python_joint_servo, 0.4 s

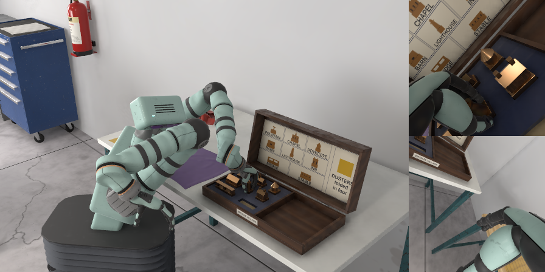R joints 152 21 64 139 6 140 -7, 258 -390 185, 0 0 -100, 100 0 0, 81, tips 13 -10 103, 18 89 104, 3 90 105. L joints 148 35 -109 104 132 -105 169, 520 31 46, -1 0 -100, -68 -74 0, 20, tips 13 -22 105, 17 -55 105, 3 -55 105. Torso joints 89. Base. Camera 520 -1407 953, -10 90 -43, 99 10 -3
right.servo_j([2.655, 0.360, 1.120, 2.419, 0.104, 2.450, -0.127])
right.gripper.move(0.081)
right.move_thumb(0.013, -0.010, 0.103)
right.move_index(0.018, 0.089, 0.104)
right.move_middle(0.003, 0.090, 0.105)
left.servo_j([2.586, 0.613, -1.907, 1.817, 2.310, -1.836, 2.956])
left.gripper.move(0.020)
left.move_thumb(0.013, -0.022, 0.105)
left.move_index(0.017, -0.055, 0.105)
left.move_middle(0.003, -0.055, 0.105)
torso.move(0.089)
base.move(0.000, 0.000, 0.000)

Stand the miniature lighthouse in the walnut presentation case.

left.servo_j([2.587, 0.612, -1.907, 1.816, 2.311, -1.837, 2.956])
left.gripper.move(0.024)
left.move_thumb(0.013, -0.020, 0.105)
left.move_index(0.017, -0.058, 0.106)
left.move_middle(0.003, -0.058, 0.105)
